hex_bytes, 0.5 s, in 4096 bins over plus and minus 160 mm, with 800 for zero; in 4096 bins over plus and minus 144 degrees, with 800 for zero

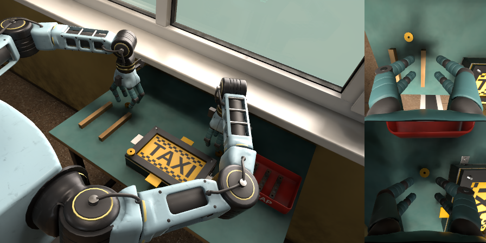R 185 664 564, 0 100 -1, -55 -1 -84, 40, tips 19 -28 131, 19 28 132, -19 28 131, -19 -28 131. L -136 631 704, 0 100 0, 85 0 -52, 40, tips 19 29 131, 19 -28 131, -19 -28 131, -19 28 131. Base. Camera 731, 7 72 69, 100 -10 0

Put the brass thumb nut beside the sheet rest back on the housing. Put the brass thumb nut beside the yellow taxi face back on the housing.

80080085E800800800A3E8008008008008008008008008008008008009976E098E8007FF624A30800800800800800800800800800800800800800800800
